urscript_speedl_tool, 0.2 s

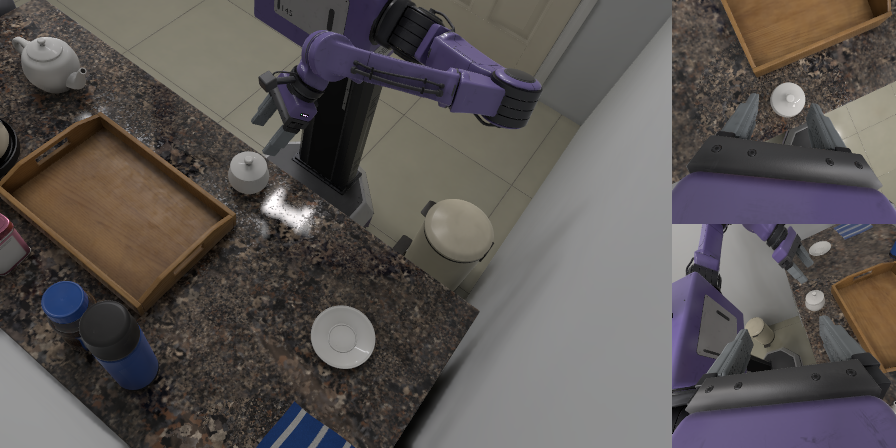R -206 681 939, 66 54 -52, -68 14 -72, 94. L -22 845 677, -48 85 -20, -34 3 94, 68. Camera 1029, 12 86 49, 99 -14 0

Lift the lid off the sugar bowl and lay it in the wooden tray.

speedl(in_tool([0.000, 0.000, 0.000, 0.00, 0.00, 0.00]), a=5) # right
rq_move(0) # right
speedl(in_tool([-0.022, 0.025, 0.077, -0.02, -0.18, -0.09]), a=5) # left
rq_move(71) # left
